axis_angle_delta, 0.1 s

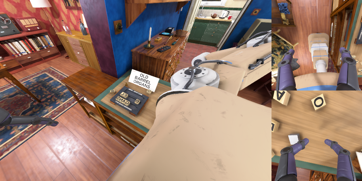R 1 -613 86, 0 0 -100, 97 26 0, 45, tips 0 -31 146, 0 31 147. L 345 30 339, 0 0 -100, 0 -100 0, 126, tips 0 75 146, 0 -74 147. Base. Head -58 45. Camera 59 -72 611, 37 -60 -71, -85 -53 0

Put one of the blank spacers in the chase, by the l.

right position: -5.1 -2.9 -0.2; rotation: -0.18 0.05 0.98 3.3; thumb: 0.0 0.0 0.0; index: 0.0 0.0 0.0
left position: 0.0 0.0 0.0
base: 0.0 0.0 0.0
